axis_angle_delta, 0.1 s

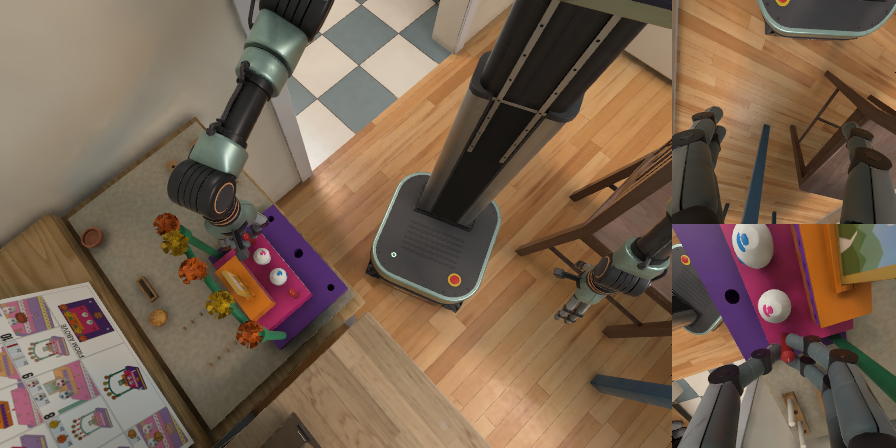R 385 -399 901, 2 -2 -100, 77 -64 3, 2, tips 0 -10 145, 12 10 146, -12 7 146. L 144 334 624, -4 12 -99, -100 1 4, 126, tips 0 75 145, 12 -74 147, -12 -74 147. Base. Camera 471 -112 1592, -25 -18 -95, -41 91 -7

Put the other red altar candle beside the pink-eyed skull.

right position: 0.0 0.0 0.0; gripper: 0.0; thumb: 0.0 0.4 -0.2; index: 0.0 -0.4 -0.2; middle: 0.0 -0.2 -0.1
left position: 0.0 0.0 0.0
base: 0.0 0.0 0.0
